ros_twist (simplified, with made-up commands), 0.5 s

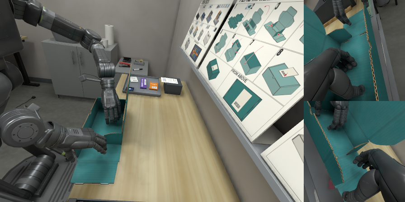R 426 -195 864, 7 3 -100, 79 61 7, 75, tips 15 2 124, 21 92 126, 4 92 125, -12 93 121, -28 93 108. L 441 21 838, 0 0 -100, -39 92 0, 49, tips 16 -14 125, 21 -79 125, 4 -79 125, -12 -79 122, -27 -82 109. Base. Camera 591 -503 1303, 7 83 -55, 99 0 13

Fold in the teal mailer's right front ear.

right_twist: {linear: {x: -0.095, y: -0.094, z: -0.011}, angular: {x: -0.02, y: 0.00, z: 0.15}}
right_gripper: {position: 0.075}
right_thumb: {thumb_x: 0.000, thumb_y: 0.000, thumb_z: 0.000}
right_index: {index_x: 0.000, index_y: 0.000, index_z: 0.000}
right_middle: {middle_x: 0.000, middle_y: 0.000, middle_z: 0.000}
right_ring: {ring_x: 0.000, ring_y: 0.000, ring_z: 0.000}
right_little: {little_x: 0.000, little_y: 0.000, little_z: 0.000}
left_twist: {linear: {x: 0.000, y: -0.001, z: 0.000}, angular: {x: 0.00, y: 0.00, z: 0.00}}
left_gripper: {position: 0.051}
left_thumb: {thumb_x: 0.000, thumb_y: 0.000, thumb_z: 0.000}
left_index: {index_x: 0.000, index_y: 0.000, index_z: 0.000}
left_middle: {middle_x: 0.000, middle_y: 0.000, middle_z: 0.000}
left_ring: {ring_x: 0.000, ring_y: 0.000, ring_z: 0.000}
left_little: {little_x: 0.000, little_y: 0.000, little_z: 0.000}
cmd_vel: {linear: {x: 0.000, y: 0.000}, angular: {z: 0.000}}
